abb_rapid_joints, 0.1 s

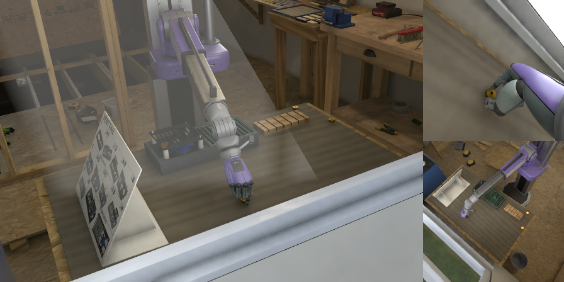R joints 2 80 316 6 -43 -10, 942 -6 24, 0 0 -100, 100 8 0, 5, tips 15 29 121, 16 65 122, 7 33 78, -8 29 71, -16 30 62. Torso joints 691. Base. Camera 2050 -363 870, -85 20 -48, 27 96 -7
MoveAbsJ [2.3,79.5,315.6,6.3,-43.0,-10.2], vmax, fine, tool0;
g_MoveTo 4.6;
Set_thumb [15.1,29.3,121.4];
Set_index [15.8,64.7,122.4];
Set_middle [6.7,33.2,78.5];
Set_ring [-8.1,29.0,71.2];
Set_little [-16.4,30.1,62.0];
Set_torso [690.5];
Set_base [0.0,0.0,0.0];

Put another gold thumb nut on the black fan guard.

g_MoveTo 0.0;
Set_thumb [16.3,41.1,118.1];
Set_index [16.9,53.4,119.5];
Set_middle [6.7,32.2,74.5];
Set_ring [-8.1,28.0,67.2];
Set_little [-15.4,30.1,59.0];
Set_base [0.0,-0.1,0.0];
